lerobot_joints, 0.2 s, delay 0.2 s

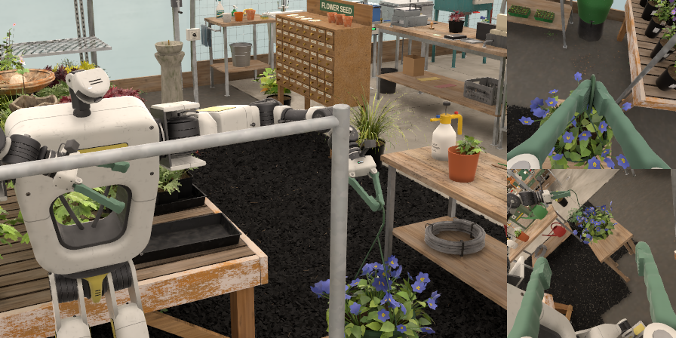R joints 96 33 -43 140 -65 0 -32, 342 27 1409, 14 88 -45, 85 -34 -41, 124. L joints 113 119 -91 105 -46 10 -101, 394 752 1237, 81 -1 -58, -1 -100 0, 0. Torso joints 567. Camera 1945 -321 2035, -86 38 -34, 41 91 -2
{"right_j1.pos": 96.1, "right_j2.pos": 33.5, "right_j3.pos": -42.9, "right_j4.pos": 140.4, "right_j5.pos": -65.1, "right_j6.pos": 0.5, "right_j7.pos": -31.9, "right_grip.pos": 100, "left_j1.pos": 113.2, "left_j2.pos": 119.1, "left_j3.pos": -91.0, "left_j4.pos": 105.0, "left_j5.pos": -45.5, "left_j6.pos": 10.5, "left_j7.pos": -100.7, "left_grip.pos": 0, "t1.pos": 566.5}

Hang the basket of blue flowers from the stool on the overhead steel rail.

{"right_j1.pos": 96.0, "right_j2.pos": 33.8, "right_j3.pos": -42.7, "right_j4.pos": 140.8, "right_j5.pos": -65.0, "right_j6.pos": 0.6, "right_j7.pos": -31.7, "right_grip.pos": 100, "left_j1.pos": 112.2, "left_j2.pos": 118.9, "left_j3.pos": -85.4, "left_j4.pos": 105.3, "left_j5.pos": -49.3, "left_j6.pos": 11.4, "left_j7.pos": -99.1, "left_grip.pos": 0, "t1.pos": 566.1}
